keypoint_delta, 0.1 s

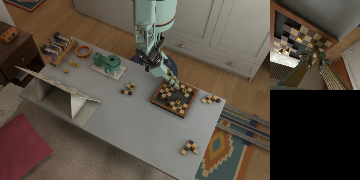R 230 1297 935, 55 83 -7, 12 0 99, 11. Camera 1350, -1 83 56, 100 1 0

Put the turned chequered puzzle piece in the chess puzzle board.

R500501500498500484502500516
